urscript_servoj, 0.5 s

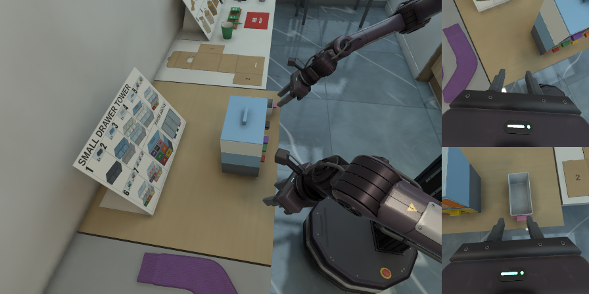R joints 4 45 -32 106 -22 -52 -111, 509 -230 95, 57 -1 -82, 0 -100 1, 48. L joints 29 61 -33 108 -63 -24 -98, 526 257 216, 44 -24 -87, -48 -88 0, 44. Torso joints 860. Base. Camera 584 577 812, 13 -59 -79, -98 -17 -4
servoj([0.0630, 0.7841, -0.5571, 1.8430, -0.3832, -0.9089, -1.9343]) # right
rq_move(144) # right
servoj([0.4985, 1.0693, -0.5808, 1.8770, -1.1079, -0.4103, -1.7172]) # left
rq_move(153) # left
set_torso([0.860])
set_base([0.000, 0.000, 0.0000])

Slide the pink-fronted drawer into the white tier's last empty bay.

servoj([0.0345, 0.8050, -0.5368, 1.8094, -0.3647, -0.8490, -1.9571]) # right
servoj([0.4996, 1.0691, -0.5807, 1.8777, -1.1096, -0.4107, -1.7158]) # left
set_base([0.000, 0.000, 0.0001])
